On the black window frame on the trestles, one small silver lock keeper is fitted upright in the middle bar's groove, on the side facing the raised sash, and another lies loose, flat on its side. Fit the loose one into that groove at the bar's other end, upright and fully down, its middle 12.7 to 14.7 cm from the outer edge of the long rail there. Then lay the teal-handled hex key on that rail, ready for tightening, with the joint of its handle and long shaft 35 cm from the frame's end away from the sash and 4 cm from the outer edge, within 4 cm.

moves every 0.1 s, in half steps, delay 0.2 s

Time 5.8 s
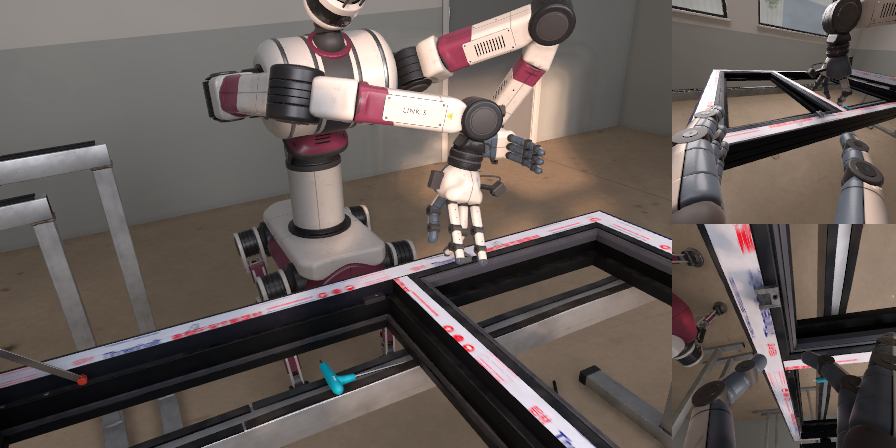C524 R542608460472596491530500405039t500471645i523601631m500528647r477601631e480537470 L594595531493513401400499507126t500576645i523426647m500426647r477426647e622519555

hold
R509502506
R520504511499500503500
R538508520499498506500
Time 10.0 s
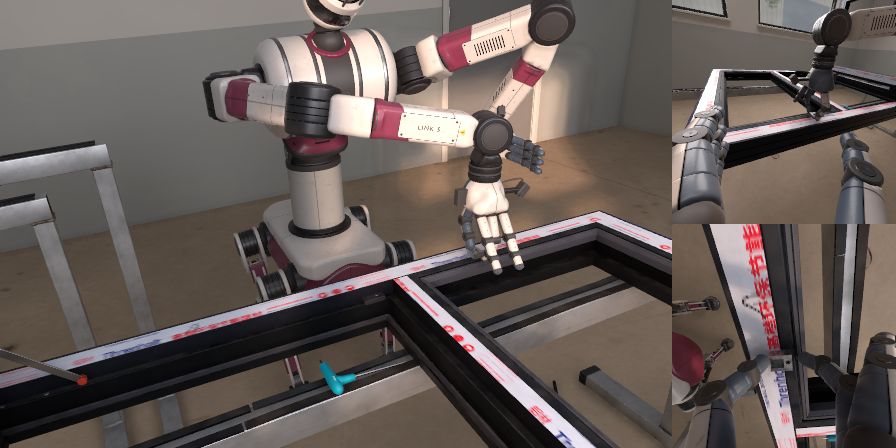C524 R562619470495600499531500405032t500474644i523597634m500524646r477597634e487545475 L593595531493513401400499507126t500576645i523426647m500426647r477426647e622519555

Rt500497501i500504496m500504501r500504496
hold
R499506498t500503501i500505495m500497501r500505495
R499504498
R497502499t500504501
Rt500505500m500495500
Rt500506500m500495500
Rt500506500m500495500
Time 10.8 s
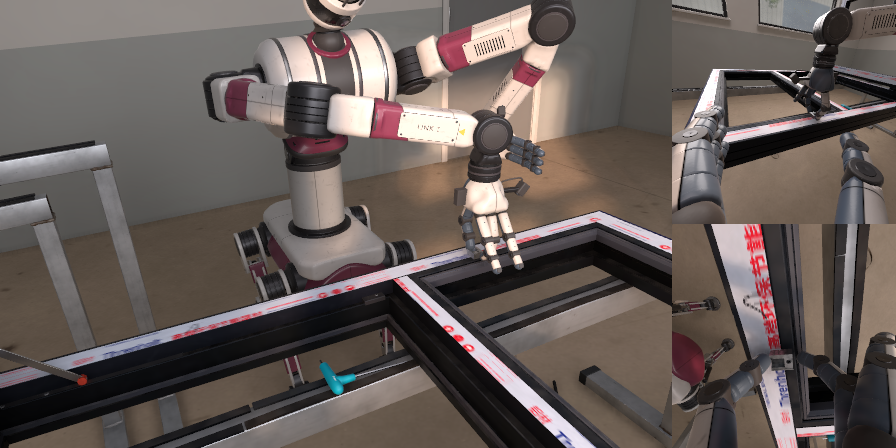C524 R562618470496600499531500405029t500476645i523598634m500522647r477598634e487545474 L594595531493513401400499507126t500576645i523426647m500426647r477426647e622520555

Rt500506500m500495500
Rt500506500m500495500
Rt500502499m500498499
Rt500505498i500503497m500493497r500503497
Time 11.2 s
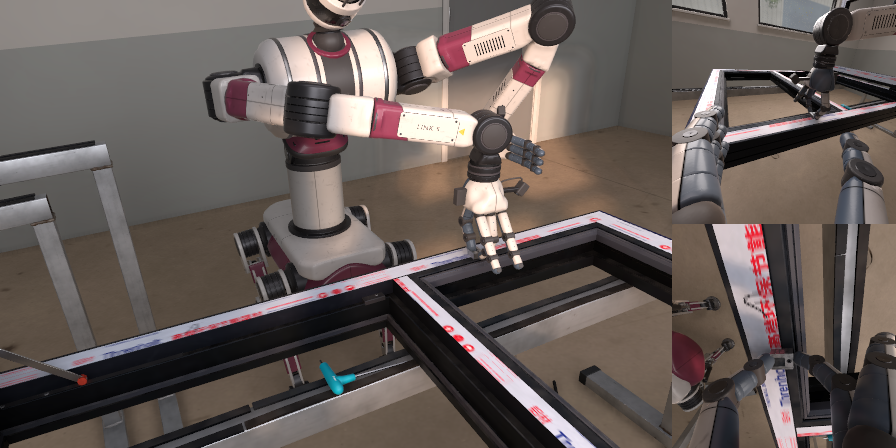C524 R562618470496600499531500405019t500480646i523598633m500517647r477598633e487545474 L593595531493513401400499507126t500576645i523426647m500426647r477426647e622519555

R501504497t500506497i500499500m500491496r500499500
Ri500497502m500491497r500497502
R499502498t500506498i500497502r500497502
Ri500499501r500499501
Ri500501500r500501500
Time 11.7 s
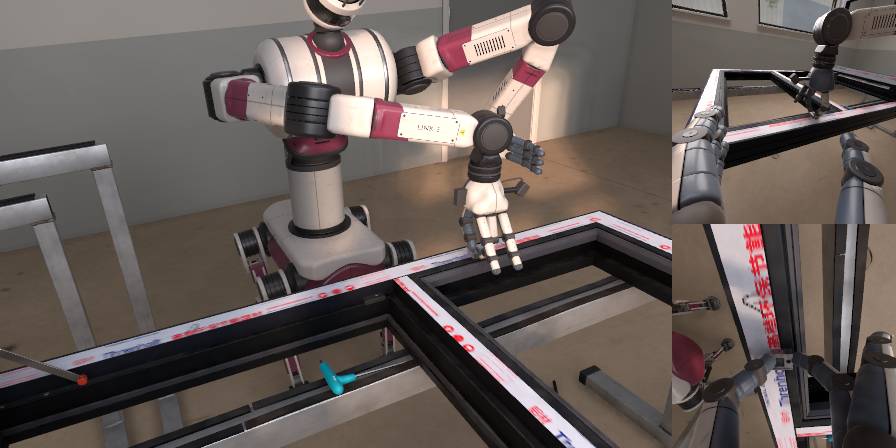C524 R562618470495600499531500405017t500481645i523595635m500516646r477595636e487545474 L594595531493513401400499507126t500576645i523426647m500426647r477426647e622519555

hold
hold
R500498500i500499501r500499501
R497494499i500497502r500497502e496504498
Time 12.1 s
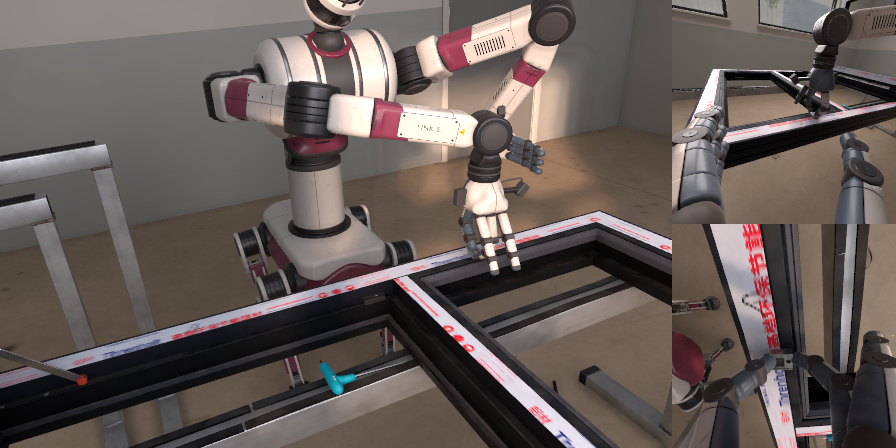C524 R562618470495600499531500405017t500482644i523591639m500516646r477591639e487545474 L594595531493513401400499507126t500576645i523426647m500426647r477426647e622519555

R487490495500498500500
R471488486500496500500i500499500r500499500
R447492476500494500500i500499500r500499500
R430498469500492500500e432490457
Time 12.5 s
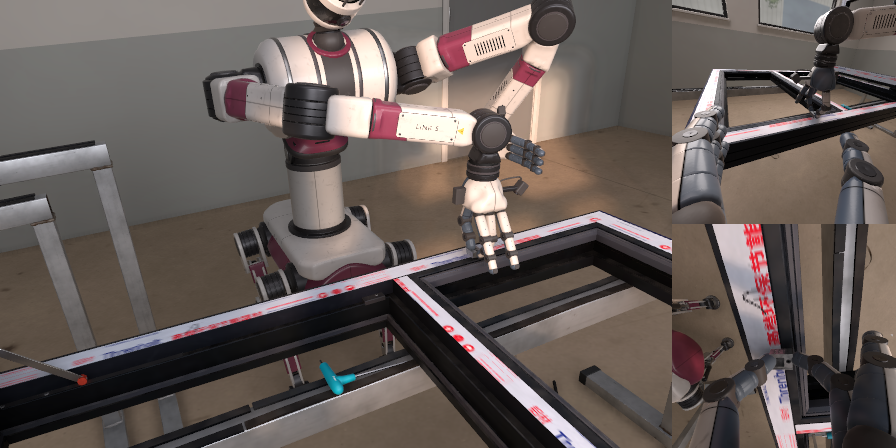C524 R561617470495600498532500405016t500482644i523589640m500516646r477589640e485545473 L594595531493513401400499507126t500576645i523426647m500426647r477426647e622519556

R426502466500492500500i500496502r500496502e428496460
R433504471501492502500i500495503r500495503e437496468
R455508480501494502500
R478510489
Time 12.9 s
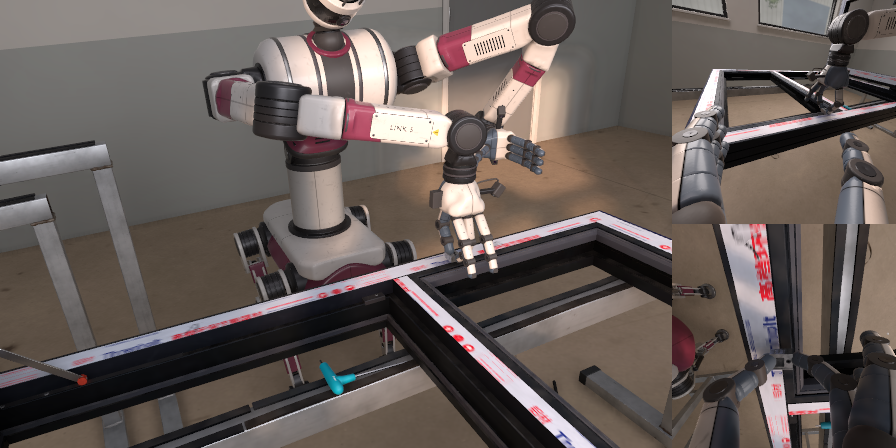C524 R548616464496600498537499407016t500482644i523588640m500516646r477588640e472542466 L594595531493513401400499507126t500576645i523426647m500426647r477426647e622519556

R492510496
R497508499t500504499i500499500m500494498r500499500
Rt500501500i500500499m500498500r500500499
Rt500499500i500501500m500501500r500501500
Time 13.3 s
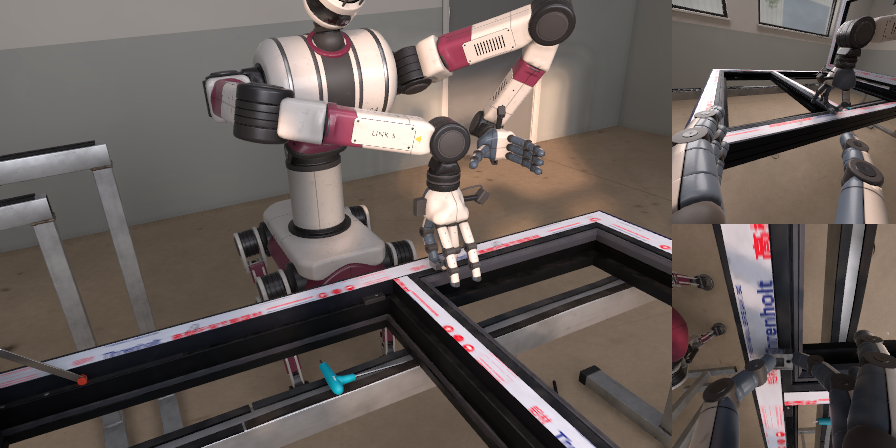C524 R541618461496600498539500408016t500482644i523583643m500516646r477583643e466542463 L594595531493513401400499507126t500576645i523426647m500426647r477426647e622519556

R501500502498500504500t500498500m500502500
R501500502497500509500t500496500m500503500
R503498501493502517500t500495500i500499500m500504500r500499500
R504498499490504524500t500491500i500508494m500508500r500508494
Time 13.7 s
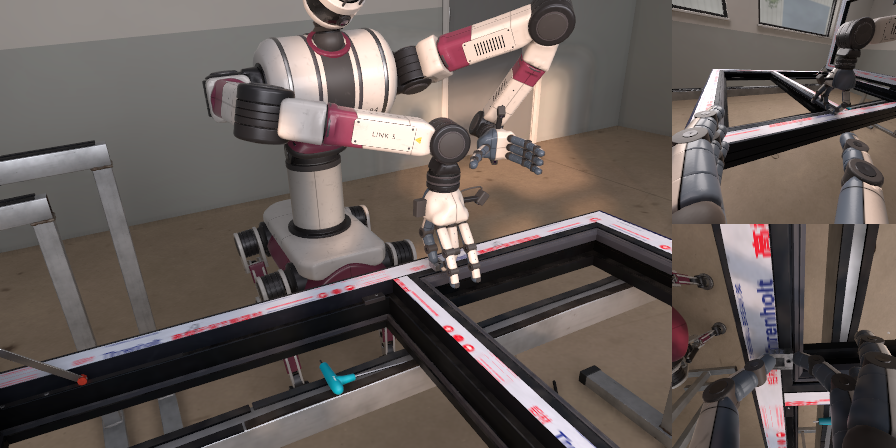C524 R541618461494600498539500408018t500481645i523585642m500517647r477585642e467542463 L593595531493513401400499507126t500576645i523426647m500426647r477426647e622519556

R504500499488504528500t500492500i500513491r500513491
R504504499489504530500t500495500i500513491r500513491
R503506501490504524500i500511492r500511492e554512533
R504506502491504518500i500507494r500507494
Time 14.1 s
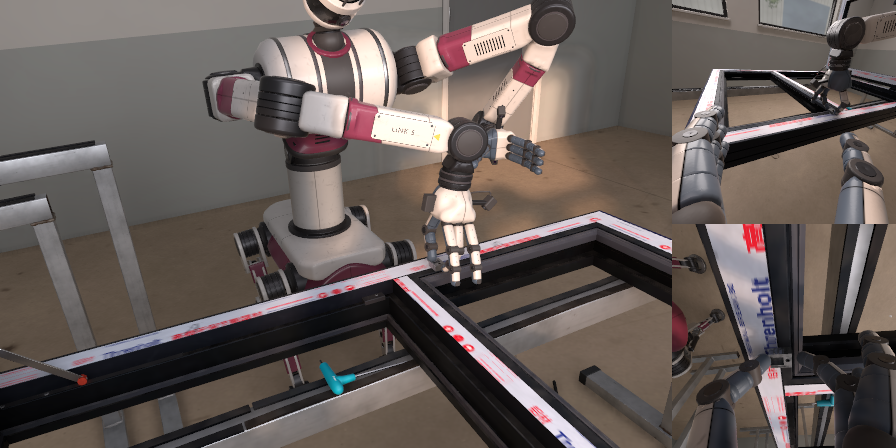C524 R541618461481598493537500407029t500475645i523587641m500522646r477587641e477541468 L594595531493513401400499507126t500576645i523426647m500426647r477426647e622519556

Ri500506496r500506496
R500506500498500504500
Rt500499501
hold
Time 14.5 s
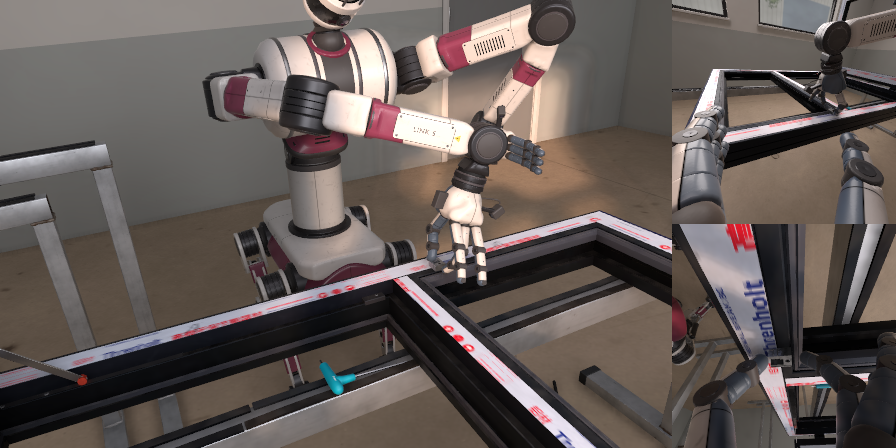C524 R542618461465593488535500406035t500473644i523600631m500526646r477600631e486543474 L593595531493513401400499507126t500576645i523426647m500426647r477426647e622519555

hold
R500504500t500504501m500495500
R500502500
hold
Rt500505500m500500499
Rt500506500
Rt500506500
